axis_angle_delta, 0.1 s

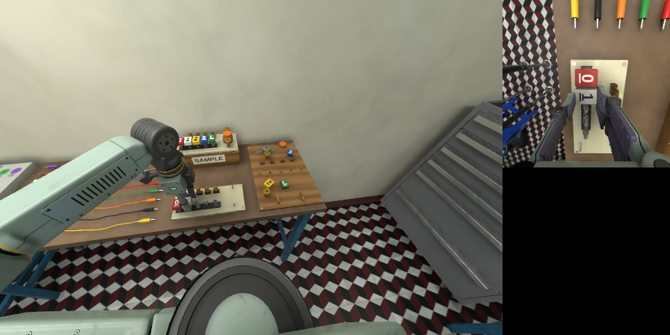R 545 158 54, 0 0 -100, 100 3 0, 33. Base. Head -7 47. Camera 235 -9 516, 68 -8 -73, -12 -99 0

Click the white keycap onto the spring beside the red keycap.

position: 0.0 0.0 -0.9; rotation: -0.17 -0.60 -0.78 0.1; gripper: 2.2
base: 0.0 0.0 0.0
head: 0.0 -0.1
